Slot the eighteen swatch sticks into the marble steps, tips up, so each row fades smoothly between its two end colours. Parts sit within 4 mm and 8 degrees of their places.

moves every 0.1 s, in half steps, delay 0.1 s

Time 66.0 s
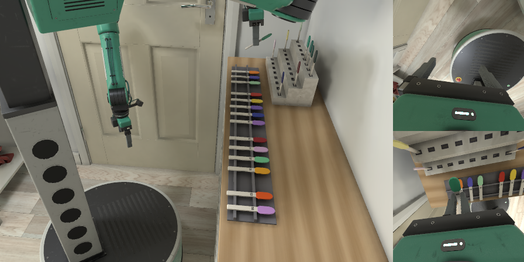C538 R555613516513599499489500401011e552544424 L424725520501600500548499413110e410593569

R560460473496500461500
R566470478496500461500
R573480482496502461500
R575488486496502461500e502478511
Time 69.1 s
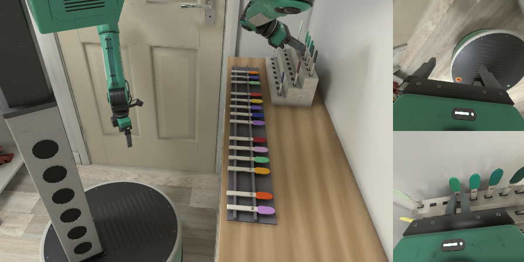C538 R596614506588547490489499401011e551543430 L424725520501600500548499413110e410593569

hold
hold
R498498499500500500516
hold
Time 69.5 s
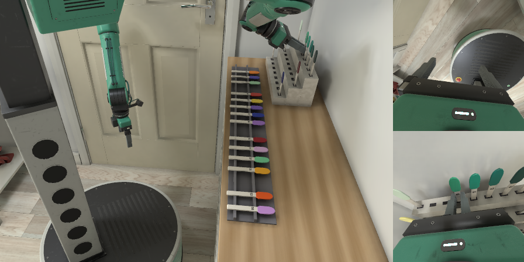C538 R597614506588547490489499401011e551543430 L424725520501600500548499413110e410593569

hold
hold
R492496497501500503500
R476488500502500511500e505484496
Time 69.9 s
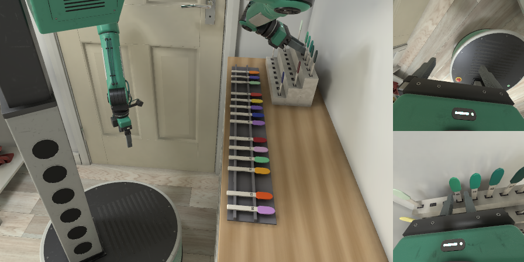C538 R597614506588547490489499401027e551543430 L424725520501600500548499413110e410593569

R454480502504500519500
R428476506503500527500
R406480505503500531500
R395482505503500531500e502496497
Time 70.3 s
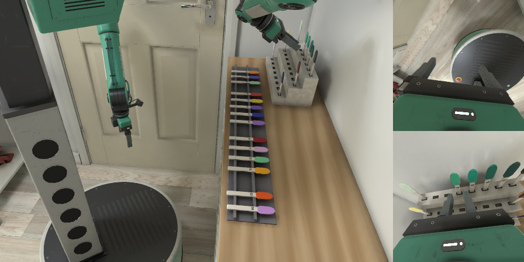C538 R588611507581558491489500401027e552540428 L424725520501600500548499413110e410593569

R391488492503500531500e503498492
R400498465503502531500e508506467
R416510432503502531500e514512437
R432516409503500531500e517512412
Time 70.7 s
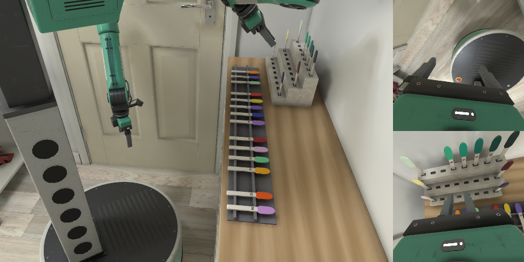C538 R566609506566575493489500401027e553540424 L424725520501600500548499413110e410593569

R444518398504500532500e515510398
R455520393504502532500e510510390
R462522391503502531500e505508384
R466520391503500531500e498504380
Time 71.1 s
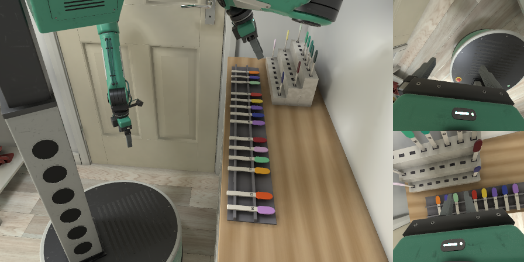C538 R553612486547588495489500401027e556542404 L424725520501600500548499413110e410593569

R467520390503500531500e492496378
R470522389503500531500
R474522390503500531500
R474522390503500531500
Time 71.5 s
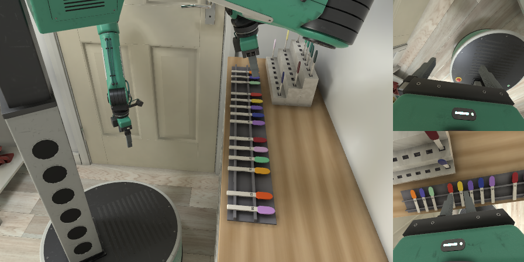C538 R547617464527596497489500401027e555542378 L424725520501600500548499413110e410593569

R476520391503500531500
R474522390503500531500
R476522391503500531500e454472398
R476524391503502531500e450472404
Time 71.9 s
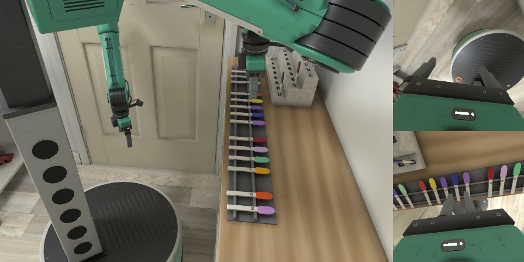C538 R541621441504600500489500401027e547539353 L424725520501600500548500413110e410593569

R476524394504502529500e447472412
R475526392503500531500e447474422
R475526395503500531500e451474434
R478526405503500531500
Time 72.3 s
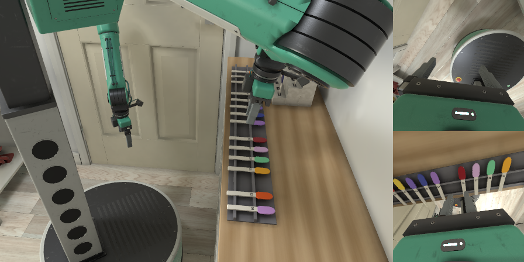C538 R536627418482598502489500401027e535533333 L424725520501600500548500413110e410593569

R483526420502500528500
R486524439502500526500
R488520455501500523500
R491516474501498516500
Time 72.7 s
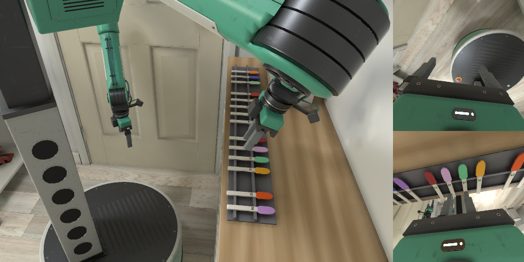C538 R533632402464593505488500401027e528530325 L424725520501600500548500413110e410593569

R494512488500498510500
R495506497
hold
R499498502500500500500
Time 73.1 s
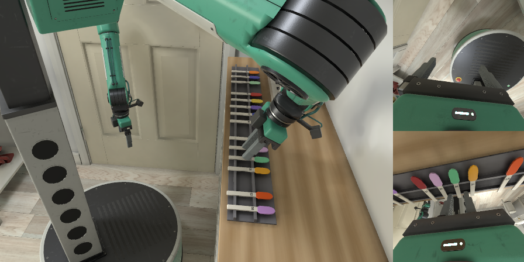C538 R532635397454588505489500401027e528531325 L424725520500600500548500413110e410593569

hold
hold
R498498499
hold
R497502501
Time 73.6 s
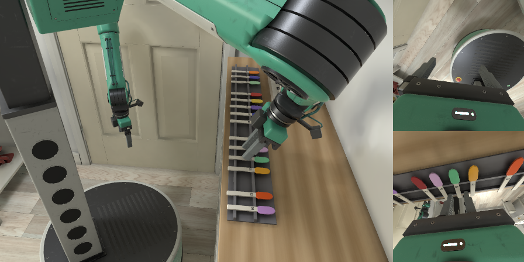C538 R532635397453588505489500401027e528531325 L424725520500600500548500413110e410593569

R497512501
R497522501
R497524501
R497520501
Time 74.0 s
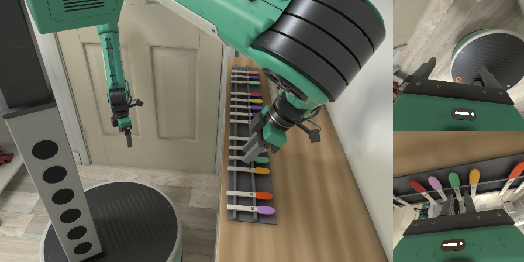C538 R532639397453588505489500401027e529532326 L424725520500600500548500413110e410593569

R497512501
R497506501
hold
hold
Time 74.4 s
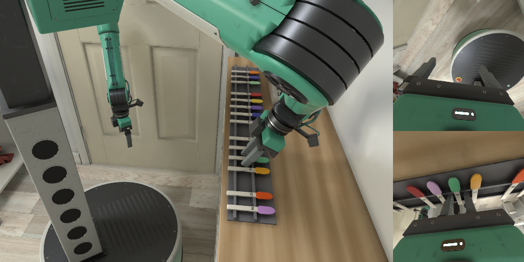C538 R531642397453588505489500401027e530534327 L424725520500600500548500413110e410593569

R499498502500500500481
hold
hold
hold
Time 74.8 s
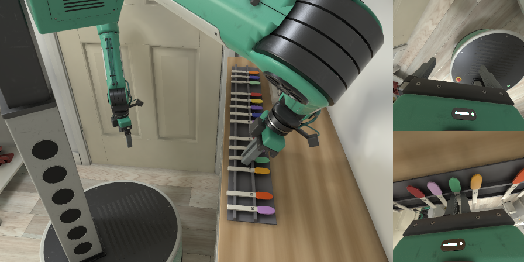C538 R532642397453588505489500401011e530534328 L424725520500600500548500413110e410593569

hold
R500486507500500493496
R502470518499500484500
R506456543497500476500
R513452570497500473500
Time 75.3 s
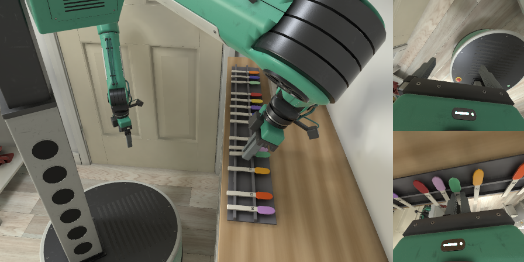C538 R532638399460591505489500401011e529533327 L424725520500600500548500413110e410593569

R518454590498500472500
R520458601498500472500e546510554
R520460604498500472500
R520462604496500471500
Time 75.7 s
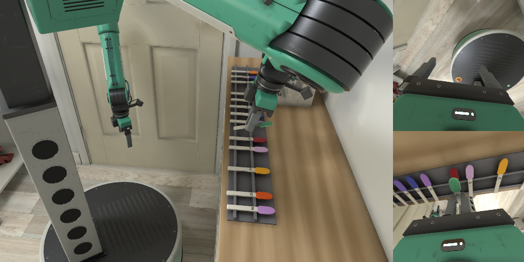C538 R537629418479598502489500401011e535534333 L424725520500600500548500413110e410593569

R520466604496500471500
R519468606498500472500
R521468607498500472500
R522470605498500472500e546512610
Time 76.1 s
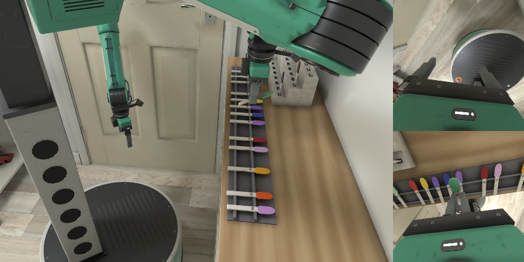C538 R542622441500600500489500401011e546538350 L424725520500600500548500413110e410593569

R522470605496500471500e541510616
R522470605496500471500e534508619
R522472605498500472500e526506620
R523472604498500472500e519502620
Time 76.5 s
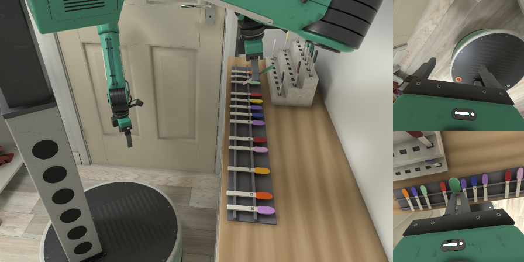C538 R547616463521598497489499401011e554540374 L424725520500600500548499413110e410593569

R525470605499500470500e512498620
R527472604499500470500e504496620
R531472602498500472500e498494615
R535472600496500471500e492492614
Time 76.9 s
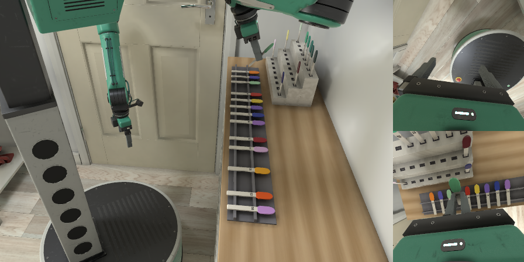C538 R553611486541591495489500401011e557540399 L424725520501600500548499413110e410593569

R541472599496500471500e486488612
R545472597498498472500e481486604
R554474591499498470500e479486590
R565474582499498470500e476486583
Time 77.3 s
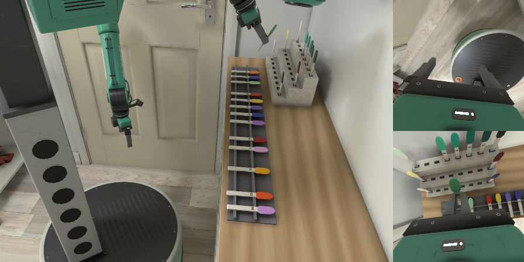C538 R562605507559580493489499401011e555538422 L424725520501600500548499413110e410593569

R582480557498500472500e481490560
R600488528498500472500e489490534
R603496503499500470500e494496515
R596502491496498471500e495502511
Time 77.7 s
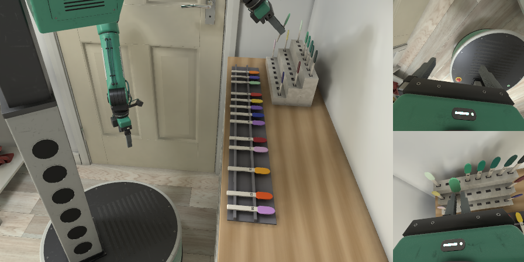C538 R578602518573568491488499401011e551535435 L424725520501600500548499413110e410593569

R578510486497498473500
R560514488497500476500
R538514490498500482500
R522512493499500487500
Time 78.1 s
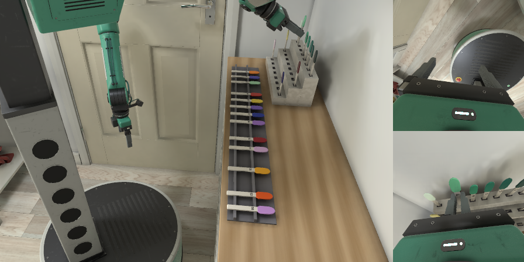C538 R596604516585551489488499401011e550536437 L424725520501600500548499413110e410593569

R510510492500500493500
R503508495
R501504496
hold
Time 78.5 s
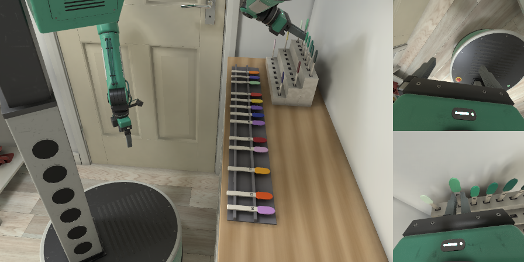C538 R598606516588547490489499401011e548539438 L424725520501600500548499413110e410593569

hold
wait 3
R499502497
R499506497
R498510496
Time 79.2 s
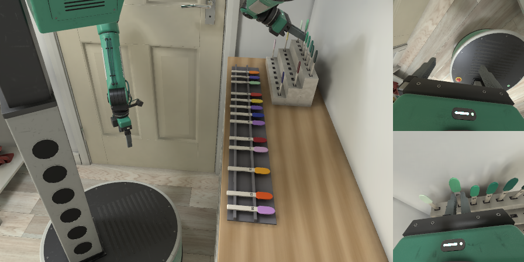C538 R598607516588547489488499401011e548539438 L424725520501600500548499413110e410593569

R498512496
R497518498
R498524499
R499524497e492512509
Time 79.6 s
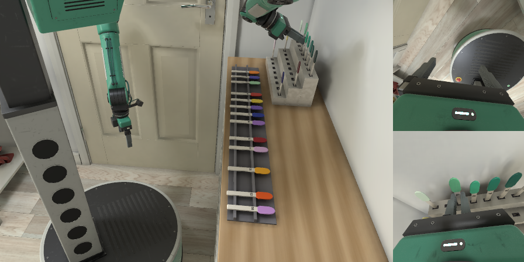C538 R598610516588547489488499401011e548541439 L424725520501600500548499413110e410593569

R499516497
R499506497
hold
hold
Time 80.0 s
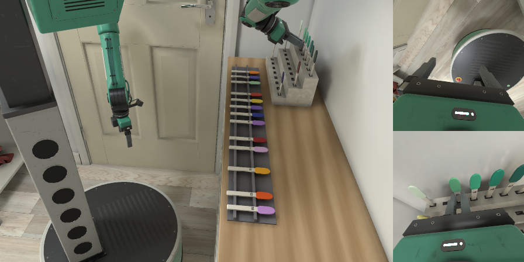C538 R598614516588547490489499401011e546543440 L424725520501600500548499413110e410593569

hold
hold
R499498497500500500516
hold
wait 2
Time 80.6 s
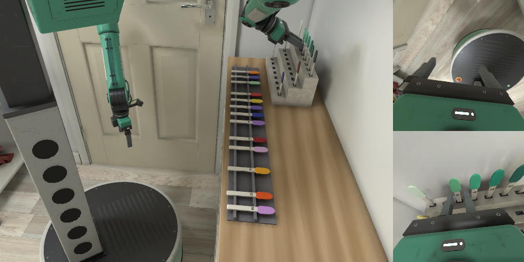C538 R598614516588547489489499401027e546543440 L424725520501600500548499413110e410593569

R494496498501500503500
R484492499503500514500
R470486501503500527500
R452482503505500535500
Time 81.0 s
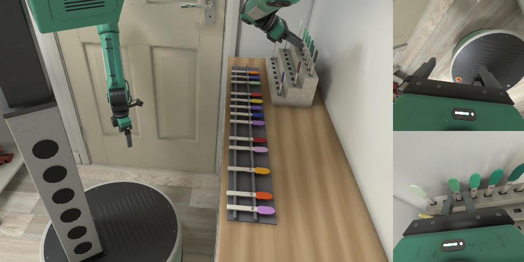C538 R596613516584553490488499401027e547542439 L424725520501600500548499413110e410593569

R437480503505500538500e515478479
R430482503504500539500
R428486506504500539500
R425490506504500539500
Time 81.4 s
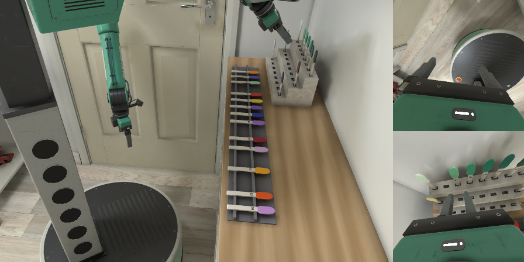C538 R585610517569572492489500401027e550538434 L424725520501600500548499413110e410593569

R424494504504500539500
R425498496504500539500e504506483
R426506490504500539500e504510481
R430516481504500539500e504520473
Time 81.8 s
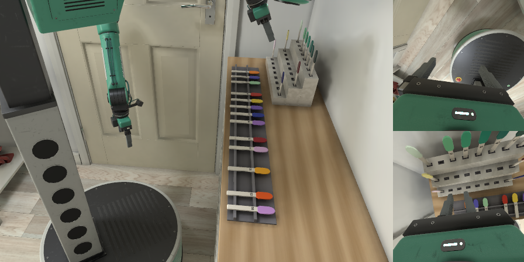C538 R567609518543590495489500401027e551539431 L424725520501600500548499413110e410593569

R435526472504500539500
R445532464504500539500
R452536457506500541500
R460542453506500541500
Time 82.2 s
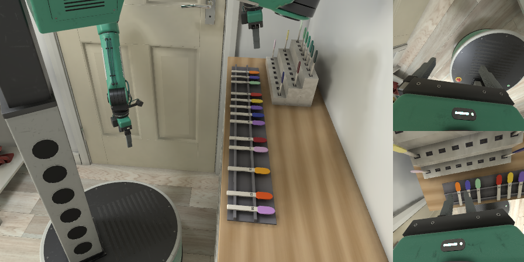C538 R554615513516599498489500401027e552545423 L424725520501600500548499413110e410593569

R467546450504500539500
R471548451504500539500
R471548453504500539500e492536455
R475546458504500539500
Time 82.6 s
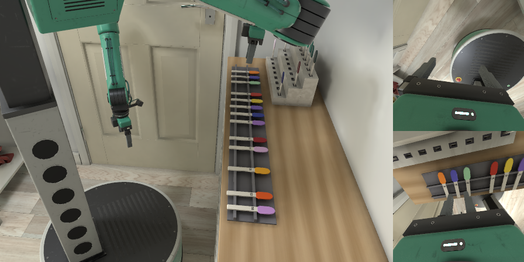C538 R547625503486599502489500401027e552554411 L424725520501600500548499413110e410593569

R480542466505500538500
R487536476503500534500
R490528486502500528500
R493518493502500521500
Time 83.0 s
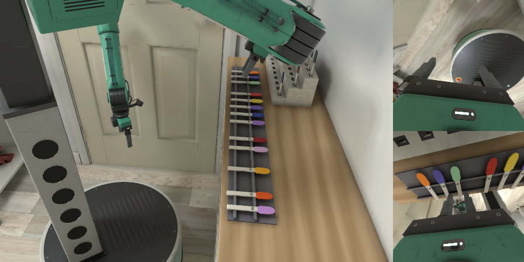C538 R544633497461592504489500401027e549561405 L424725520501600500548500413110e410593569

R495512497503500514500
hold
hold
hold
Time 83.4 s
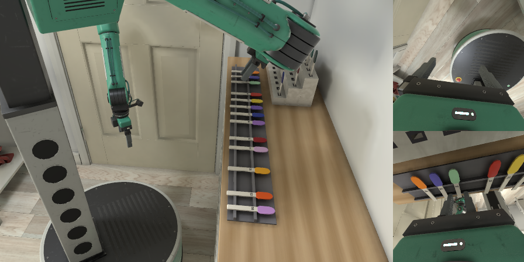C538 R543636496453588506489500401027e547564406 L424725520501600500548499413110e410593569

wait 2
R499510497
R498522499
R497526498
R498522499
